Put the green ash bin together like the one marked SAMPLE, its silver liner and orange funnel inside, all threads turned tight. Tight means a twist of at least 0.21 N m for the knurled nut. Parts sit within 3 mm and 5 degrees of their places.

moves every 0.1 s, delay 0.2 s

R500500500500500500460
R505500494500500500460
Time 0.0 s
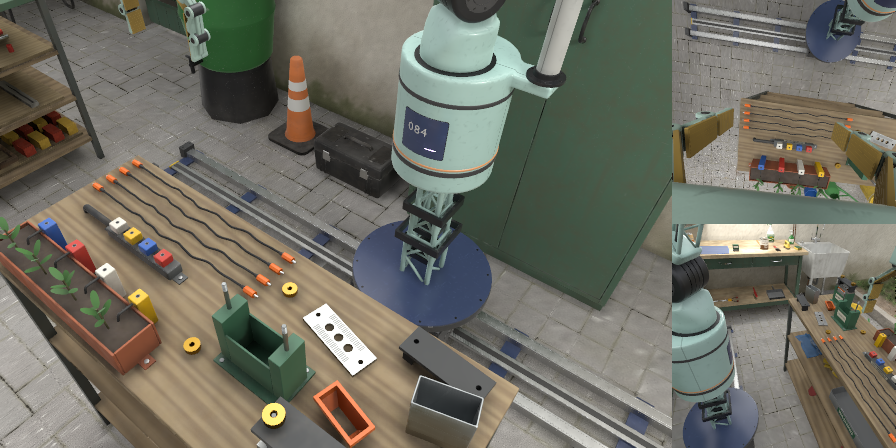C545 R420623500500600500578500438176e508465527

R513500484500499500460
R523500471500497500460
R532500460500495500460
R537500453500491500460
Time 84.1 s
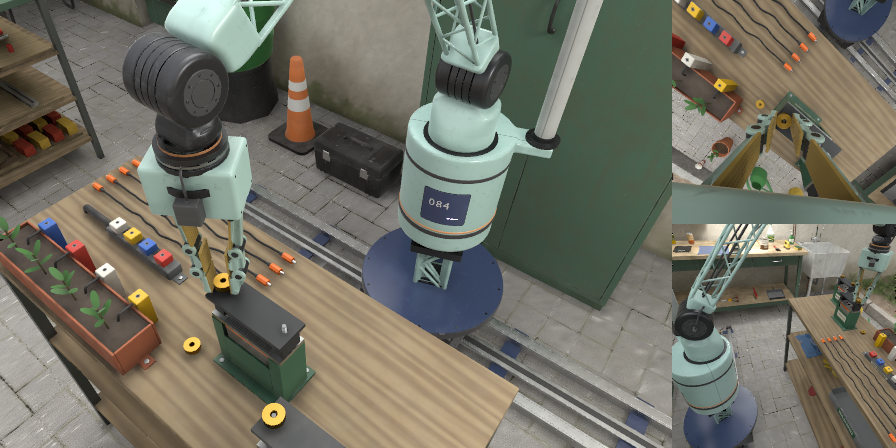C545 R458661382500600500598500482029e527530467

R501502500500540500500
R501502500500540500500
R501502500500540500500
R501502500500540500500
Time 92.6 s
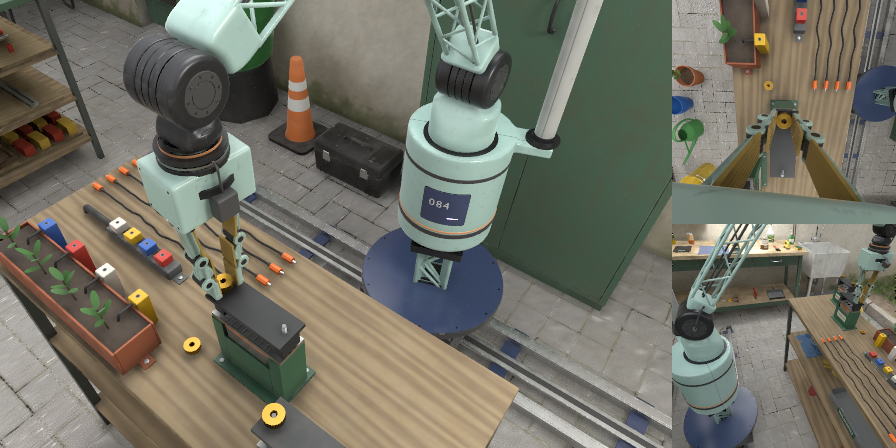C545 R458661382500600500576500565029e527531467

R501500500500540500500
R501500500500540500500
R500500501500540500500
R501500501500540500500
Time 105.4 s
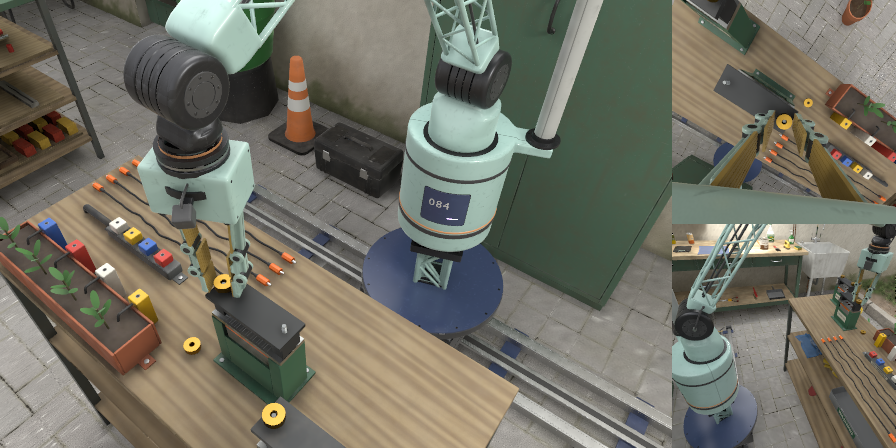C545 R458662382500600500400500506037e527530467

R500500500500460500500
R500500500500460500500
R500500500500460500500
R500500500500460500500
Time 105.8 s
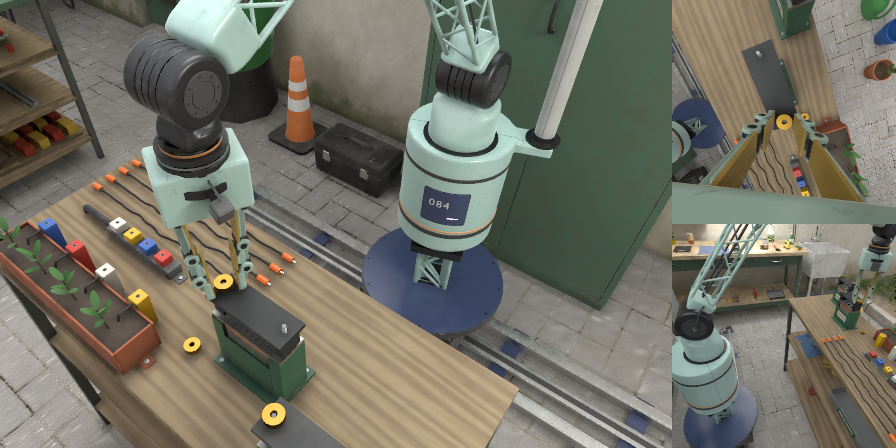C545 R458661382500600500411500453037e527530467

R500500500500460500500
R500500500500460500500
R500500500500460500500
R500500500500461500500
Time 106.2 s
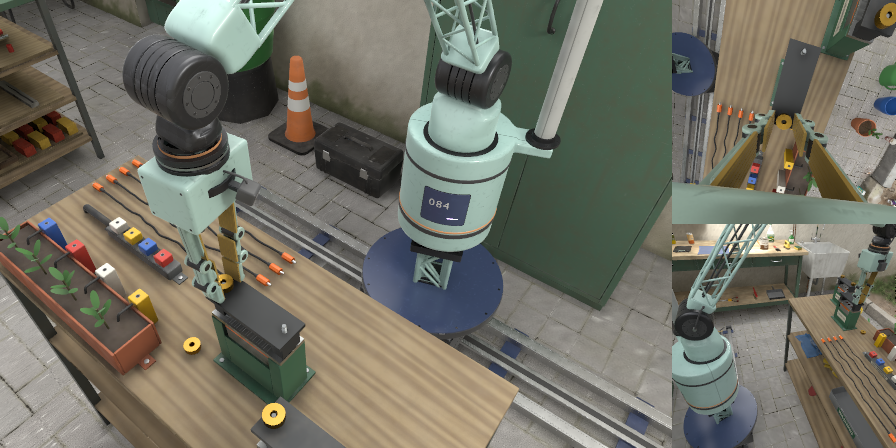C545 R458662382500600500455500411037e527531467

R500500500500461500500
R500500500500460500500
R500500500500460501500
R500500500500460501500
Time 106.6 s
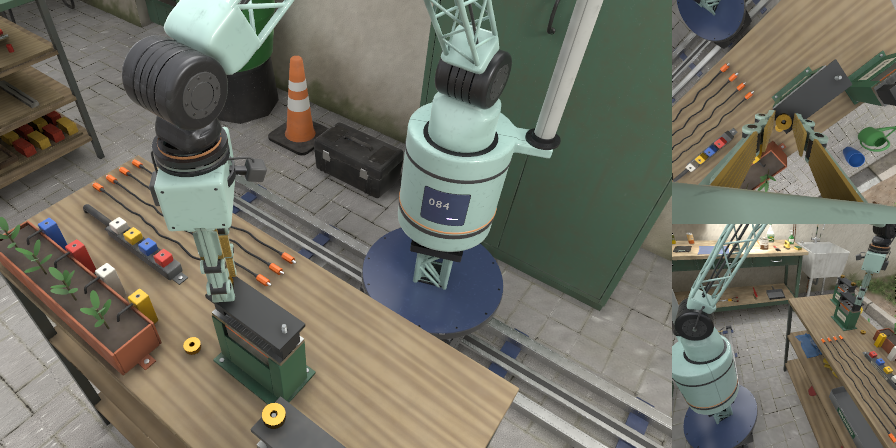C545 R458661382501600500523500403037e527531467

R500500500500460500500
R500500500500460500500
R500500500500461500500
R500499500500461500500
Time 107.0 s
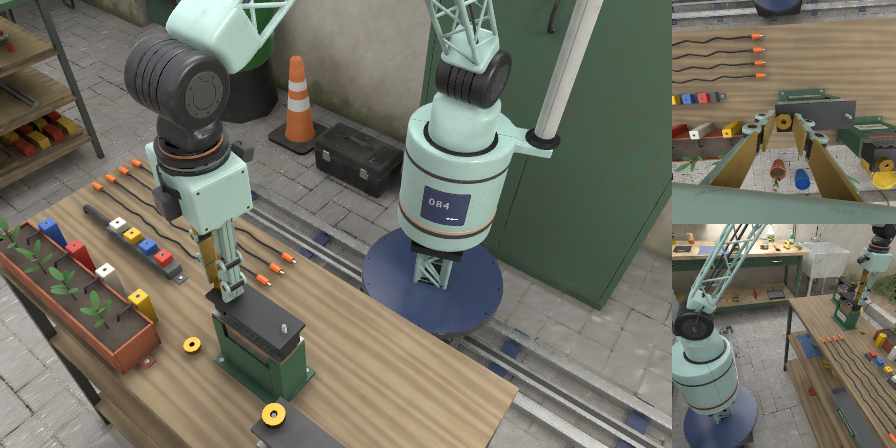C545 R458662382500600500570500429037e527531467

R499500500500460500500
R500501500500460500500
R500500500500460500500
R500500500500460500500
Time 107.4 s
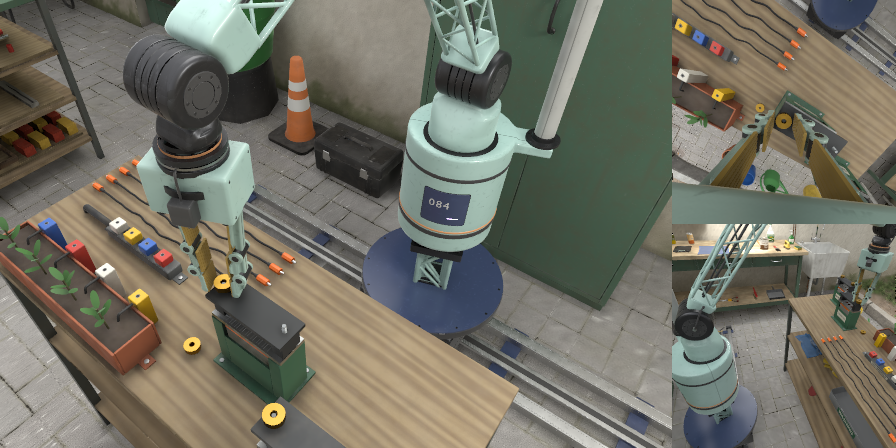C545 R458661382500600500598500483037e527531467

R500500500500460500500
R500500500500460500500
R500500500500461500500
R500500500500461501500
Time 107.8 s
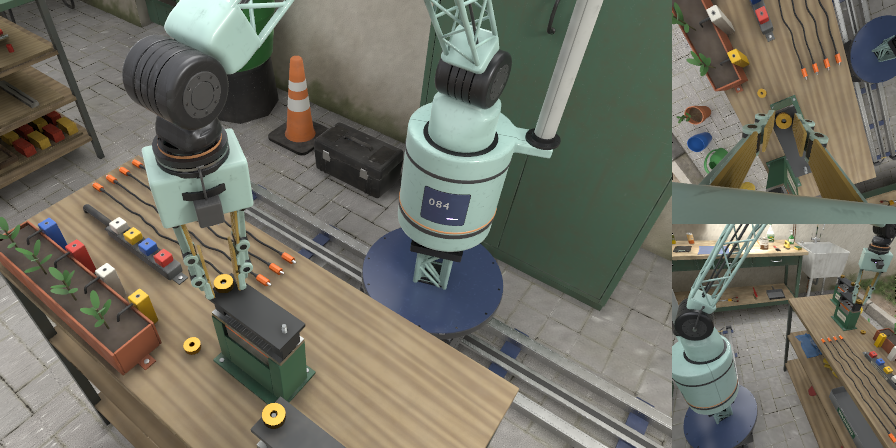C545 R458662382500600500590500543037e527531467

R500500500500460501500
R500500500500460500500
R500500500500460500500
R500500500500460500500
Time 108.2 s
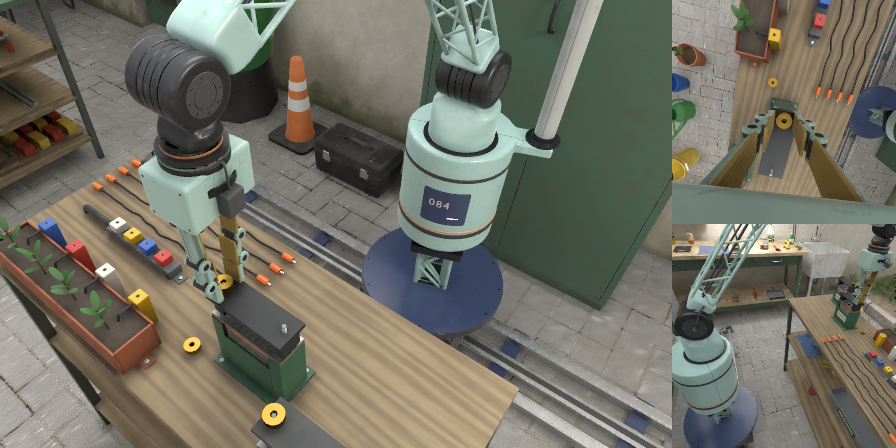C545 R458661382500600500542500591037e527531467

R501500501500460500500
R500500500500461500500
R500500500500461500500
R500500500500460500500
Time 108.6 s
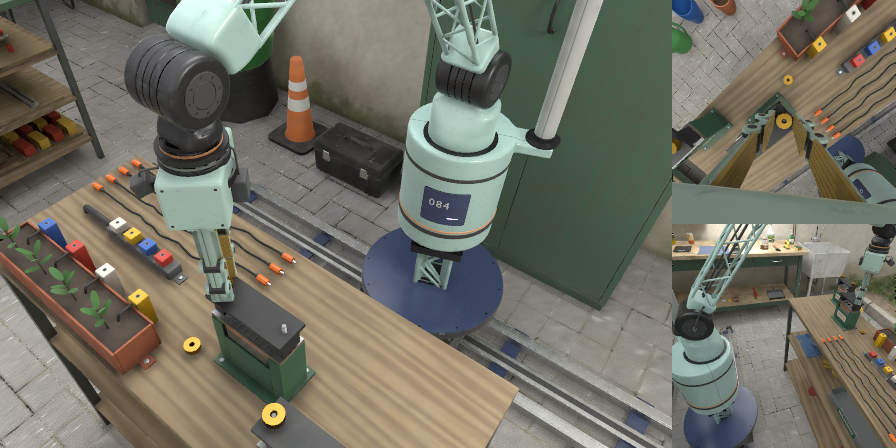C545 R458662383500600500488500599037e527530467

R500500500500464500479
R500500500500479500500
hold
hold
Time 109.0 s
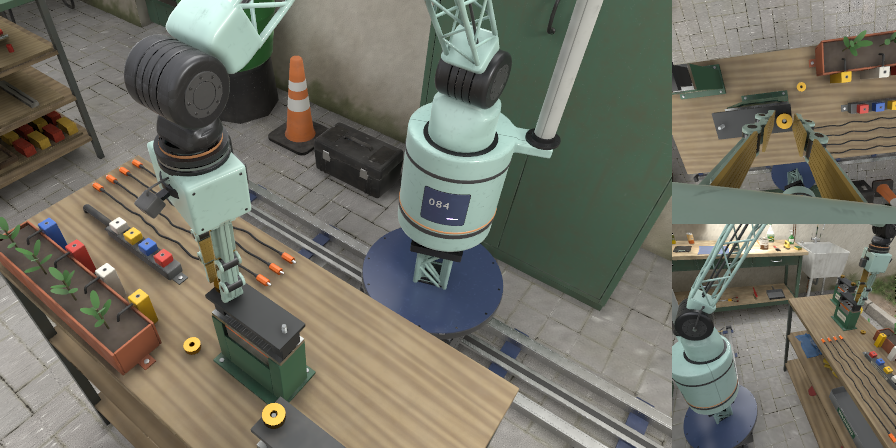C545 R458661382500600500437500577032e527530467

hold
hold
R500500500500504500500
R500500500500519500500
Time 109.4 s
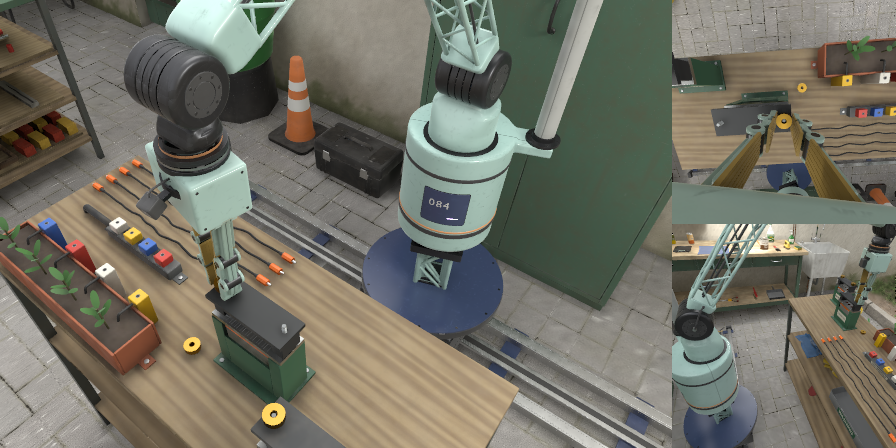C545 R458662383500600500436500577028e527530467

R500500500500533500500
R500500500500539500500
R500500500500540500500
R500500500500540500500
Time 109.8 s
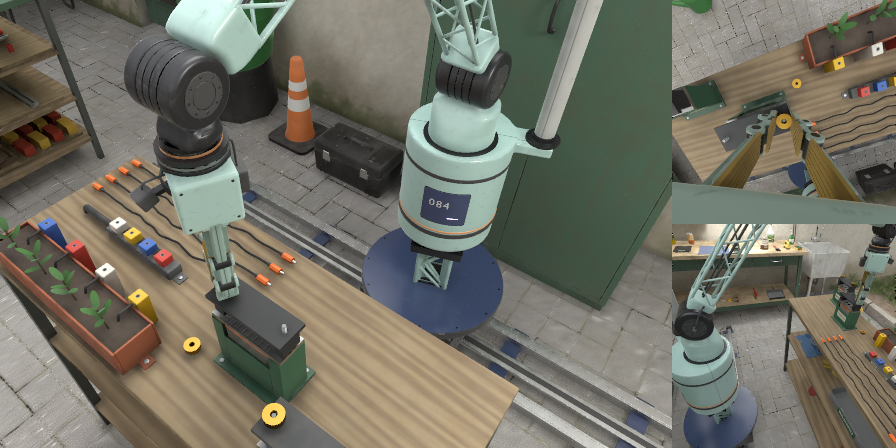C545 R458662383500600500474500597028e527531467

R500500500500540500500
R500500500500540500500
R500500500500540500500
R500500500500540500500
